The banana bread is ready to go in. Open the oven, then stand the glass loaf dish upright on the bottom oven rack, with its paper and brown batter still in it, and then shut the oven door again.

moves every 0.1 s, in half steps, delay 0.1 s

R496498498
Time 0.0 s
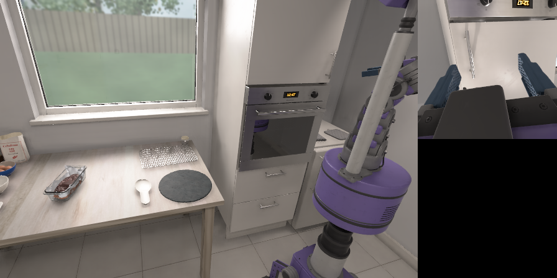C525 R717542576434531569429507429094e736507480

R498496498 B499503499
B496510498
B492519496
B489528493
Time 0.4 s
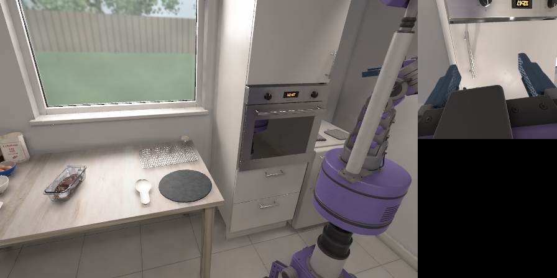C525 R716543573435531569429507430094e732507476

B486537491
B483545489
B480551487
B478555486
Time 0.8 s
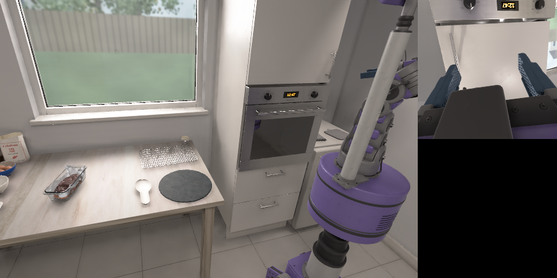C525 R705542559437531571427508432094e721507463

B477559486
B476561485
B476561485
B476560485
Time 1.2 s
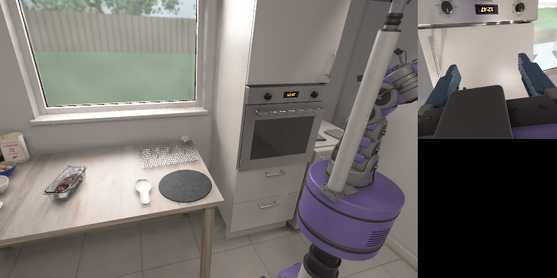C525 R688542537440531574424508435094e702507442

B477558485
B479555487
B481549488
B483542489
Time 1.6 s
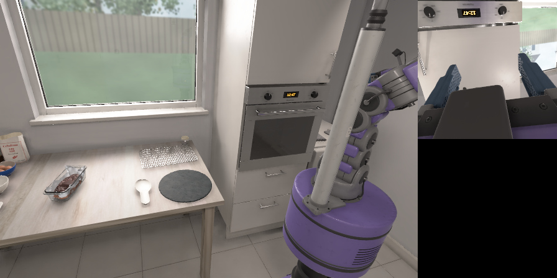C525 R672542517444531576421508439094e682507422

B486535491
B490526494
B494517496
B497508498
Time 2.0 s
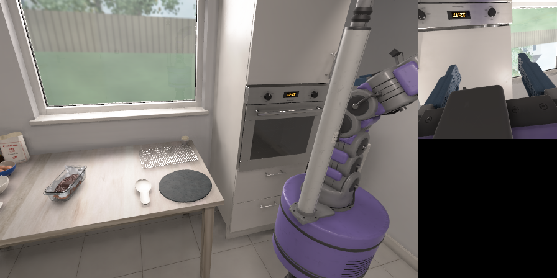C525 R661542506446531578420508441094e668508410

hold
hold
hold
hold
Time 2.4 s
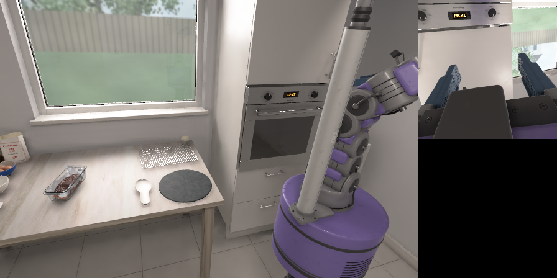C525 R663542507446531578420507441094e668508409

hold
R496500498
R498510500e502512502
R498524500e500528502
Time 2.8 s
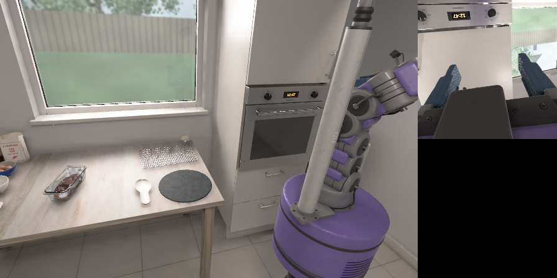C525 R663544506446531578420508441094e667509409

R498538500e500542500
R498548498e502548498
R498548498e502546498
R498544498e502542500
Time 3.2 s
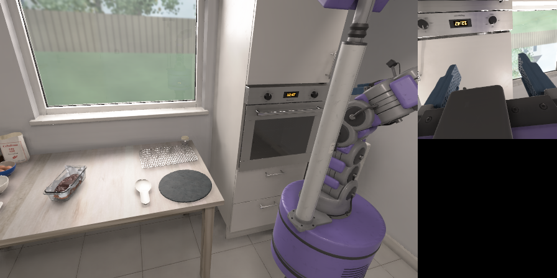C525 R663553506446531578420508441094e668516409

R496540500e500540500
R496536500e500540500
R498534498e500538500
R498534498e498536500
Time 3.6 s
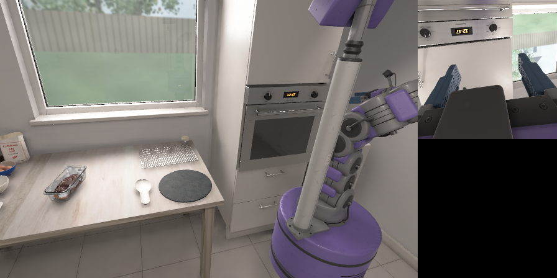C525 R663562507446531578420508441094e668525409

R498526498e496534502
R496512500e496522500
hold
hold
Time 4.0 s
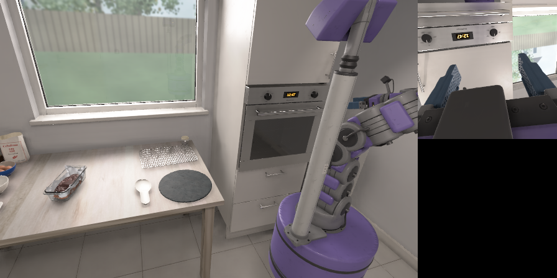C525 R663567507446531578420508441094e667532409

hold
R498498498
R498498498
R500500500
R510504503498502496500
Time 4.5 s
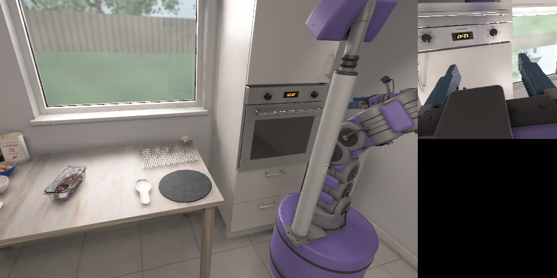C525 R663567507446531578420508441094e667532409

R523512510497504492500
R537520517495506488500
R550528522491506483500
R562532527490506477500e512482549
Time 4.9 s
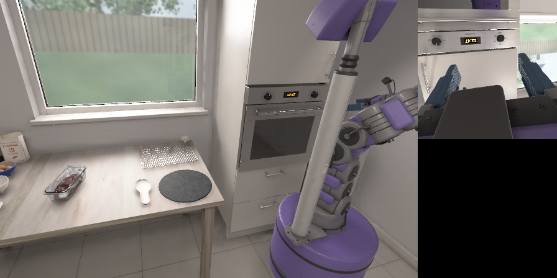C525 R670570509451537579418512443094e669531412

R571536534490508473500e511482559
R577538540489506467500e513484567
R576540548487502463500e514486579
R578540557485500459500
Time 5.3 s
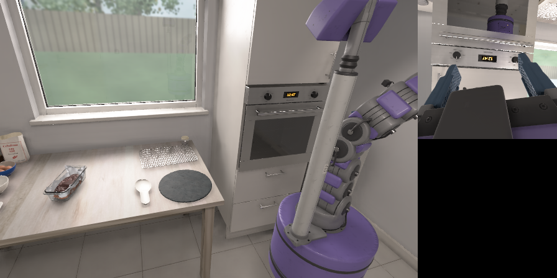C525 R687579518463553576421525444094e673528425

R569536566486496455500
R562532577488492451500
R547528590488486449500
R532528601490480449500e486510621
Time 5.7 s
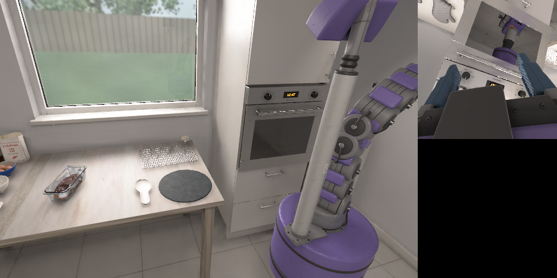C525 R703587533481571568436543436094e675527446

R511526611492476451500
R493524616494472453500
R472522618496470455500
R456522617499468460500
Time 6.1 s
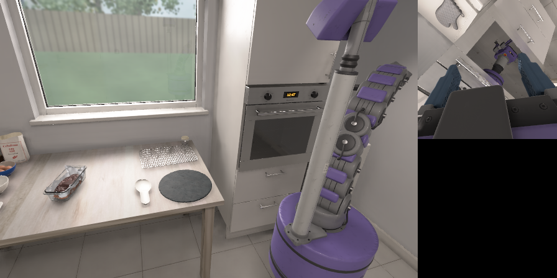C525 R705593558495580560469555423094e672530472

R443522612501466464500
R434522601503468468500
R429522588504470474500
R432516573504474480500
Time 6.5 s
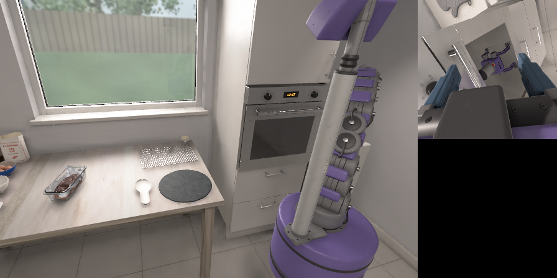C525 R693599583500581558504558419094e664538493

R439516557503478484500
R451512540503484488500
R468504523503490492500
R485500509
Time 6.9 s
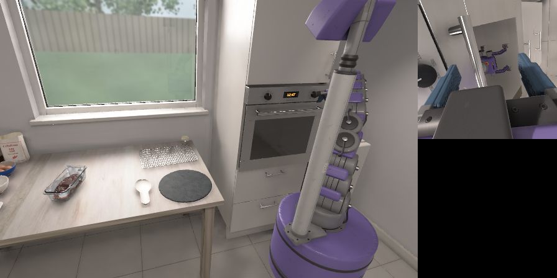C525 R681602595500580559522558421094e657543503

hold
R498496496
hold
hold
hold
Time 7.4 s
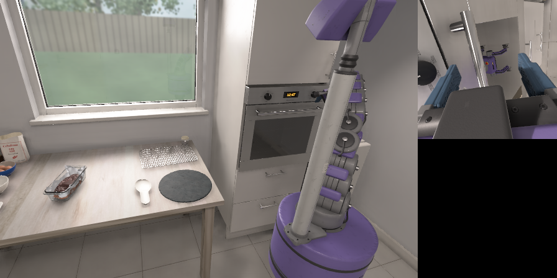C525 R680603596500580560523558422094e656544504

R498496496
R498494494
hold
R498494496
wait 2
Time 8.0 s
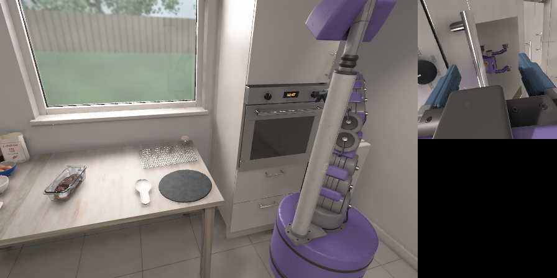C525 R680602595500580560523558422094e656543503

R491504513500500500460
R484512529500500500460
R483520541502500500460e503542532
R485522539502500500461e509548535
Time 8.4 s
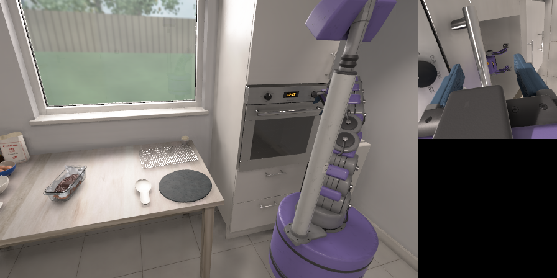C525 R678604600500580560523558422077e656546506

R489530535502500500500
R493532534
R498536528
R498528522
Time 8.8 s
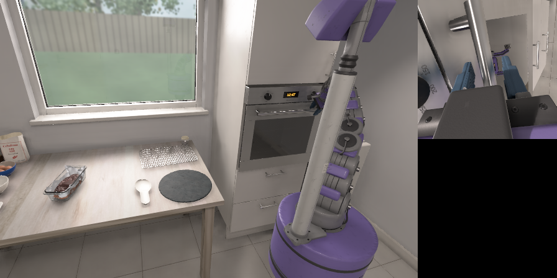C525 R677613609500580560523558422042e658558515

R497514512
R498504502
hold
R498496496500500500460
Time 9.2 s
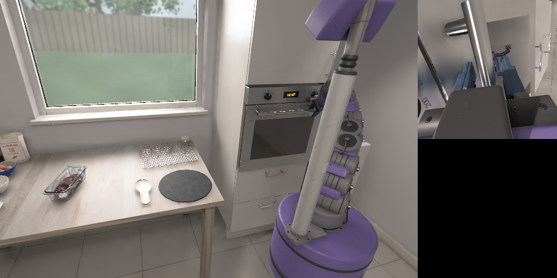C525 R677615611500580560523558422042e658560516

R498496498500500500460
R498498498500500500460
hold
hold
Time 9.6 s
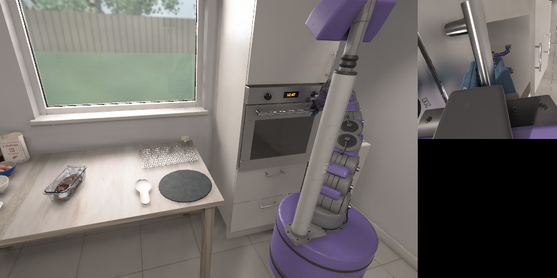C525 R677615611500580560523558422026e658560517

hold
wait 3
R499498486
R502500476500500502500
R508504456498498504500
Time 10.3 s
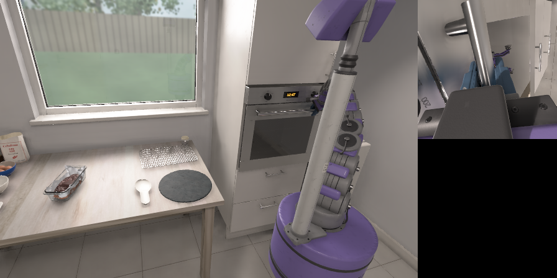C525 R677615611500580561523559423026e658559516

R513508437495496508500
R517516413491494509500
R522524401491494511500
R523532395487492513500
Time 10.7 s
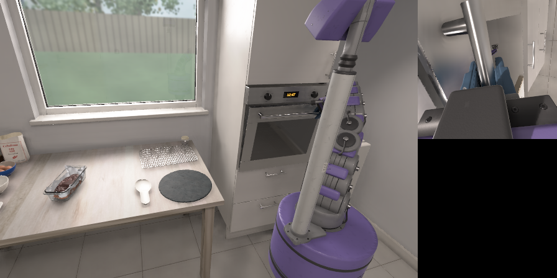C525 R680617599496579561523560423026e658553509

R523538395485490515500
R522542399489490513500
R520548401487492517500
R520554405487492515500
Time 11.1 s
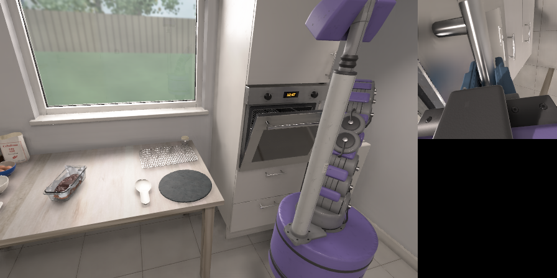C525 R685625578485581556523558422026e666548497

R519558409489492515500
R519562413495492516500
R517568415497492516500e561536463
R517570421501492518500
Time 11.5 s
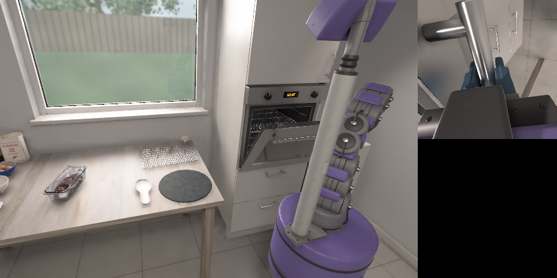C525 R690637559473580553524559423026e678551486

R516574425505492516500
R516580431509496511500
R515582437512500505500
R515582443512500503500
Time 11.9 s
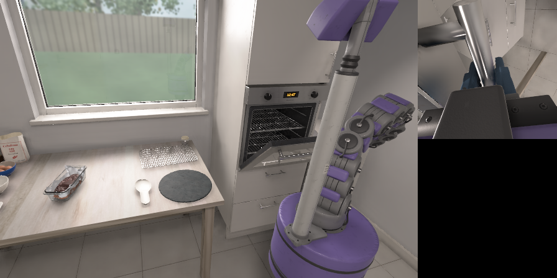C525 R694653543463572559520568430026e693562474

R512584447512502503500
R512586451512502503500
R510588455514502503500
R507588460520502504500
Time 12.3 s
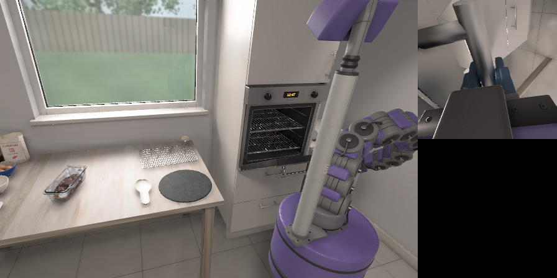C525 R697672532462563568518577439026e704581459

R507590464522502506500
R504590470520504504500e518608481
R502588476518504503500e516602503
R500582480518502503500e515600515
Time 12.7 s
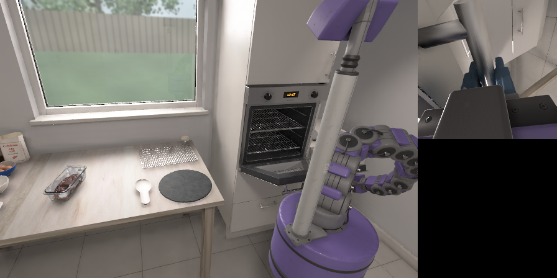C525 R699691525462547580513588455026e710607449

R499578484518502503500e516598519
R497576488518502503500e516602525
R497578490518504503500e516610523
R495578494518504503500
